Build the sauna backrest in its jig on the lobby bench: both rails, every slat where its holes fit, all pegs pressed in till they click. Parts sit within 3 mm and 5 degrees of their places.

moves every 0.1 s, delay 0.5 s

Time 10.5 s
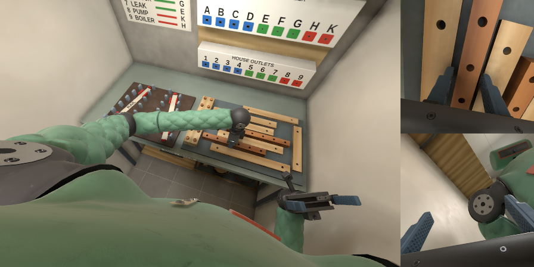C558 R573598266489402483401512492110e545666155 L540687352500600500533500594042e415642351

L500498499500500500466
hold
hold
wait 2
L500497499
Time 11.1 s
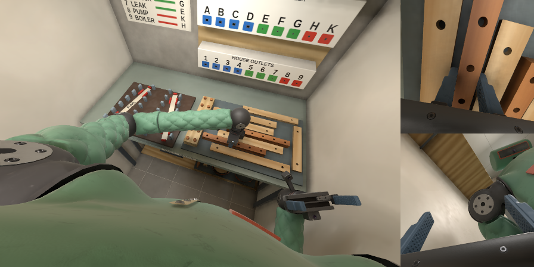C558 R573598266489402483401512492110e545666155 L540687352500600500533500594029e415642351

L500490499
L500480499
L500464499
L497452501500499500500
L481452508500495500500e485478515
L461465516500490500500e463467517
L445479523500486500500e445468507
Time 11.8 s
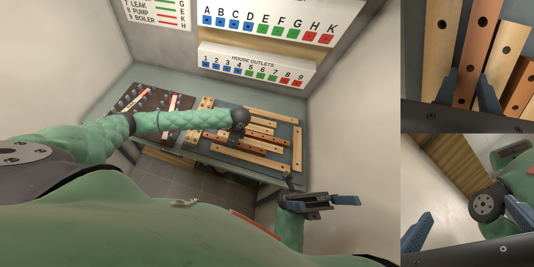C558 R573598266489402483401512492110e545666155 L540683352500600500533500594029e415641351

L438492526500484500500e439477494
L437500527499484500500
L439501527500485500500
L438500527500484501500
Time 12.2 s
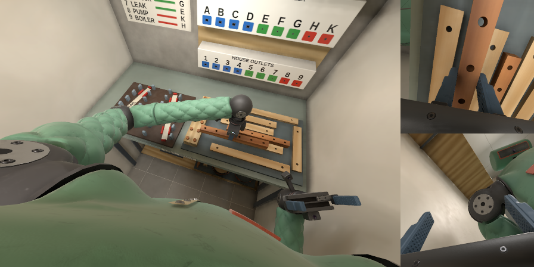C558 R573599266489402483401512492110e544666155 L532667356500600500527500596029e408633357

L439500526500484501500
L440501526500484500500
L438501528501484500500
L437500527501484500500
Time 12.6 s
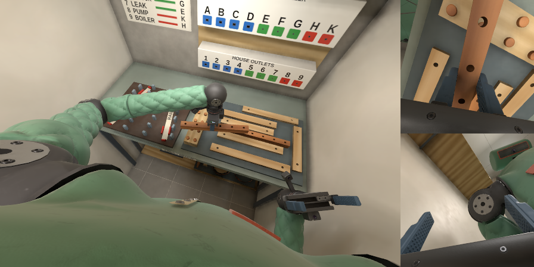C558 R573598266489402483401512492110e545666155 L508665367501600500504500600029e384624352

L440499526500485501500
L439500527500484501500
L439500527500484500500
L438500526501484500500
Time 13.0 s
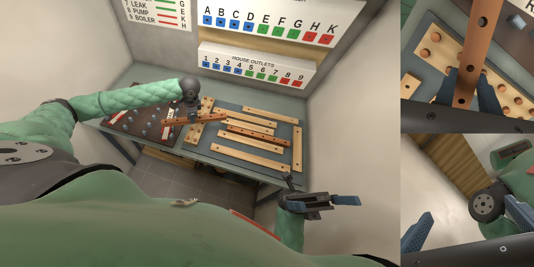C558 R574599266489402483401512492110e545666155 L482666379500600500481500598029e361614343

L438499527501484500500
L439499526500484500500
L438499528500484501500e478470485
L440500527500484501500e482472488
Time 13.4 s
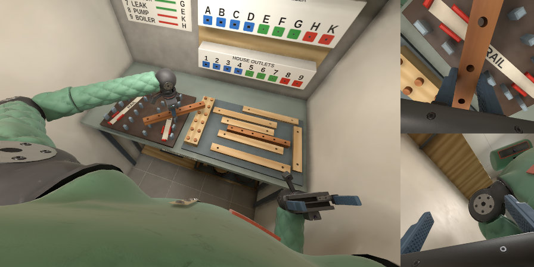C558 R574599266489402483401512492110e546666155 L457667390500600500460500592029e345602334

L439500527500484500500
L439499526501484500500
L438499527501484500500
L442502524500485501500
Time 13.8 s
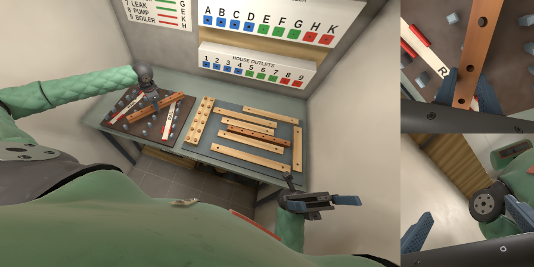C558 R574599266489402483401512492110e546666155 L432668402500600500440500580029e334589326

L450505522500487500500
L468510514501492501500
L484512506501496501500
L495509501
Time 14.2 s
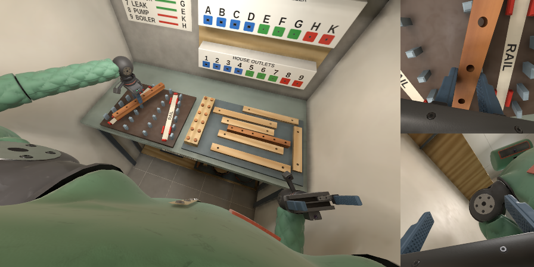C558 R574599266489402483401512492110e546666155 L406669413500600500423500564029e328579321

hold
L501498498500500500500
L501497498
L501498499
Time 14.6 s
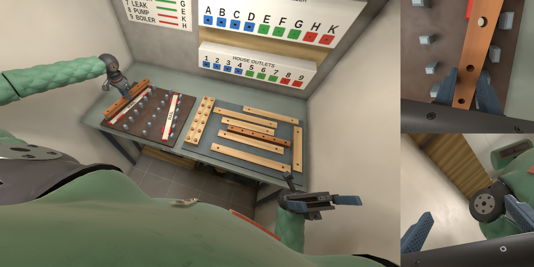C558 R575599266489402483401512492110e547666155 L391673420500600500415500553029e327577320

L501503499
L501510498
L501515498
L502515498
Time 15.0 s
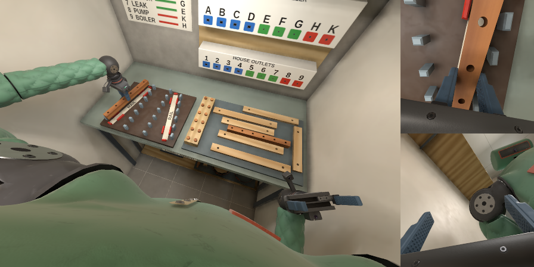C558 R575599266489402483401512492110e546666155 L391674420500600500415500553029e327578320

L502513498
L501510498
L500508498
L500506498
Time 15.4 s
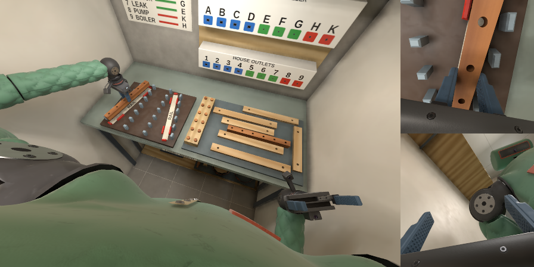C558 R575599266489402483401512492110e547666155 L391678420500600500415500553029e328580320

hold
L500500498
hold
hold
